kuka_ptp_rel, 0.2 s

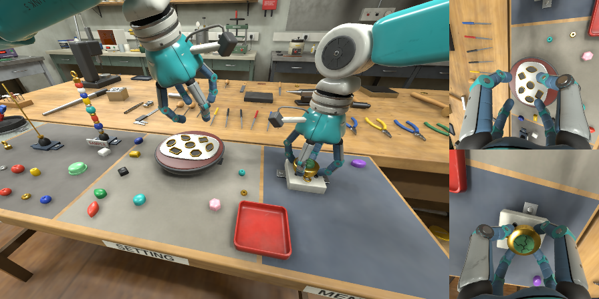R joints 81 11 -87 59 89 -73 81, 489 3 37, -2 1 -100, 96 -29 -2, 44, tips 0 -30 122, 29 0 122, 0 28 121, -29 0 122. L joints 44 56 -43 130 -128 94 -50, 424 231 151, 41 -5 -91, -46 -87 -16, 56, tips 0 34 123, 34 0 123, 0 -34 123, -34 0 123. Torso joints 530. Base. Head 26 35. Camera 155 38 281, 73 35 -58, 44 -90 0

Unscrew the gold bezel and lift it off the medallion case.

R: PTP_REL {A1 0.28, A2 -0.25, A3 -0.37, A4 -0.42, A5 0.28, A6 0.04, A7 -23.96}
R: GRIP(29.8)
R: SET_thumb({thumb_x 0.0, thumb_y 0.9, thumb_z -1.1})
R: SET_index({index_x -1.3, index_y 0.0, index_z -1.2})
R: SET_middle({middle_x 0.0, middle_y -1.0, middle_z -1.1})
L: PTP_REL {A1 0.03, A2 -0.05, A3 -0.03, A4 -0.08, A5 -0.01, A6 0.00, A7 -0.02}
L: GRIP(56.0)
